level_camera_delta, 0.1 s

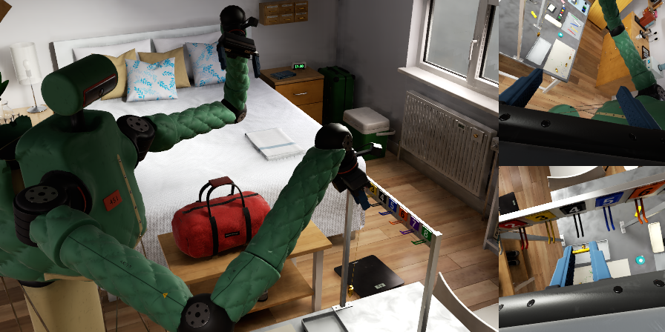R 269 699 1139, 41 90 15, 34 0 -94, 23. L -41 469 1571, 12 59 -80, -85 -37 -39, 110. Camera 1996, -1 46 89, 100 3 0

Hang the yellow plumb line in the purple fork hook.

R512500465500500500490 L500500500
